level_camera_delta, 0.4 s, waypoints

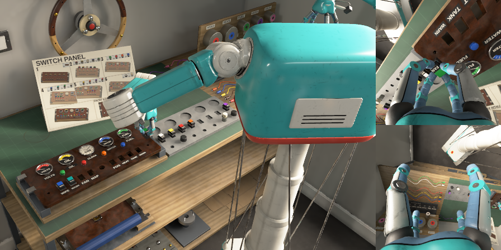R 536 639 1439, 0 100 0, -100 0 -9, 126, tips 0 -73 123, 72 0 123, 0 72 123, -72 0 123. L -104 982 1206, 1 100 0, -76 1 -65, 13, tips 0 13 123, 19 0 123, 0 -13 123, -17 0 123. Base. Camera 1111, 4 62 79, 100 -6 0

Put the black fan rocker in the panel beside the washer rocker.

R500500500500500500500 L396503400500500499488t500488494i484501493m500515492r516500492 B500500500
